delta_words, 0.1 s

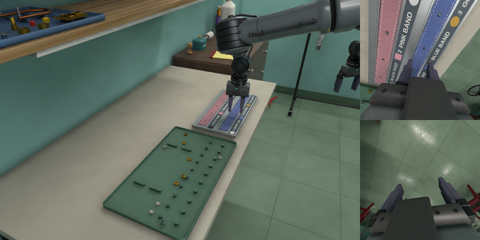R 840 581 1253, 0 100 0, 97 0 23, 94. L 243 578 1042, 0 100 0, 97 0 -25, 38. Base. Camera 627, 0 52 85, 100 1 0

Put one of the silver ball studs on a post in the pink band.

R right 0 L left 10 near 28 ccw 9
